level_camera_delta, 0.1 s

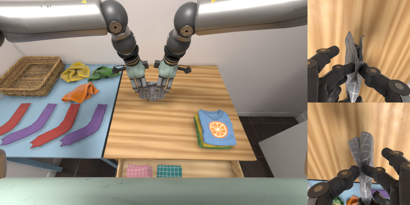R 39 440 433, -17 97 17, -4 17 -98, 1, tips 0 -7 143, 23 45 154, 0 12 146, -23 39 153. L -56 441 430, 16 97 17, -4 -16 99, 1, tips 0 7 143, 23 -39 153, 0 -11 145, -23 -25 147. Base. Head 0 54. Camera 1444, 0 82 58, 100 0 0

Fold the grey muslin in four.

R496468502494498500499t500505498i500500500m500493497r500500500 L498468503494501500499t500495497i500500500m500507498r500500500 B500500500 E500500
